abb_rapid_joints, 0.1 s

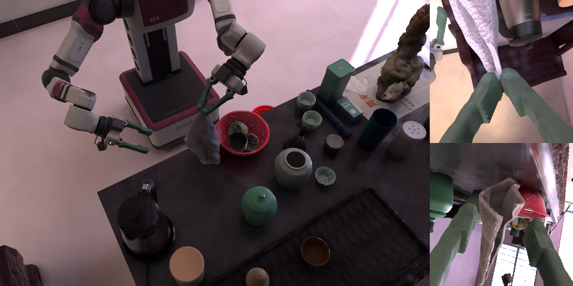R joints 15 55 109 95 -66 -36, 497 -273 133, 45 73 -52, -85 53 2, 50. L joints 70 -5 75 51 -87 -26, 595 -110 299, 23 -85 -47, 96 27 -1, 2. Torso joints 370. Camera 1111 -378 1021, -47 28 -84, 50 86 0
T_ROB_R: MoveAbsJ [14.7,54.7,108.5,95.1,-65.9,-36.3], vmax, fine, tool0;
T_ROB_R: g_MoveTo 50.3;
T_ROB_L: MoveAbsJ [70.1,-4.5,74.9,51.1,-86.7,-26.2], vmax, fine, tool0;
T_ROB_L: g_MoveTo 1.6;
Set_torso [369.7];

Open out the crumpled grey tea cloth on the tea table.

T_ROB_R: MoveAbsJ [15.9,54.0,106.1,96.9,-67.5,-39.8], vmax, fine, tool0;
T_ROB_L: MoveAbsJ [72.4,-2.7,69.9,55.9,-86.4,-36.5], vmax, fine, tool0;
T_ROB_L: g_MoveTo 0.0;
